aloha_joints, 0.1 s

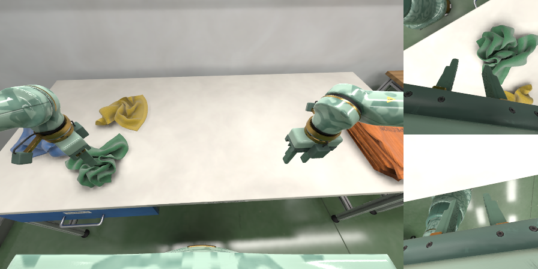R joints 104 61 -120 122 -120 82 33, 370 -281 1011, 0 0 -100, 7 -100 0, 45. L joints 81 73 -92 120 108 -95 40, 371 345 1014, 1 0 -100, 59 81 0, 44. Torso joints 426. Base. Head 0 52. Camera 114 2 1456, 62 0 -79, 0 -100 0
[1.418, 1.279, -1.610, 2.090, 1.888, -1.658, 0.695, 0.40, 1.816, 1.073, -2.100, 2.133, -2.102, 1.432, 0.580, 0.41, 0.426, 0.000, 0.000, 0.000, -0.001, 0.908]

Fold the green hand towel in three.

[1.418, 1.280, -1.610, 2.090, 1.888, -1.657, 0.694, 0.40, 1.816, 1.072, -2.100, 2.134, -2.102, 1.432, 0.581, 0.41, 0.426, 0.003, 0.050, 0.006, -0.003, 0.908]
